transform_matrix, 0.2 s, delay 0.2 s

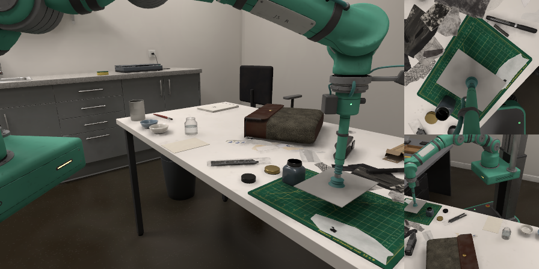R 769 207 43, 0 0 -100, 4 -100 0, 0. Camera 598 -353 326, -20 94 -29, 98 20 -3
matrix: 0.999 0.036 0.003 0.769 0.036 -0.999 0.003 0.207 0.003 -0.003 -1.000 0.043; gripper: 0.000

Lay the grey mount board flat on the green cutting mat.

matrix: 0.999 0.037 0.001 0.767 0.037 -0.999 0.003 0.206 0.002 -0.003 -1.000 0.027
